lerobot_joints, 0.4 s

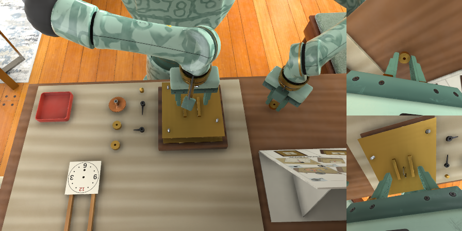R joints 119 7 -101 93 -106 97 53, 488 24 121, 0 0 -100, 1 -100 0, 62. L joints 80 62 -70 120 -140 113 156, 461 280 38, 1 0 -100, 68 73 1, 26. Torso joints 188. Base. Camera 818 -17 706, -44 -2 -90, 2 100 -3
{"right_j1.pos": 119.1, "right_j2.pos": 7.5, "right_j3.pos": -101.2, "right_j4.pos": 92.5, "right_j5.pos": -106.4, "right_j6.pos": 96.5, "right_j7.pos": 52.7, "right_grip.pos": 56, "left_j1.pos": 79.7, "left_j2.pos": 61.8, "left_j3.pos": -70.4, "left_j4.pos": 120.5, "left_j5.pos": -139.9, "left_j6.pos": 113.3, "left_j7.pos": 155.8, "left_grip.pos": 23, "t1.pos": 188.5, "forward.pos": 0.0, "left.pos": 0.0, "turn_left.pos": 0.0}

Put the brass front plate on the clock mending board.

{"right_j1.pos": 116.1, "right_j2.pos": 7.2, "right_j3.pos": -102.7, "right_j4.pos": 92.9, "right_j5.pos": -108.4, "right_j6.pos": 94.0, "right_j7.pos": 54.6, "right_grip.pos": 56, "left_j1.pos": 79.7, "left_j2.pos": 61.8, "left_j3.pos": -70.4, "left_j4.pos": 120.5, "left_j5.pos": -139.9, "left_j6.pos": 113.4, "left_j7.pos": 155.8, "left_grip.pos": 0, "t1.pos": 188.5, "forward.pos": 0.1, "left.pos": 0.1, "turn_left.pos": 0.0}
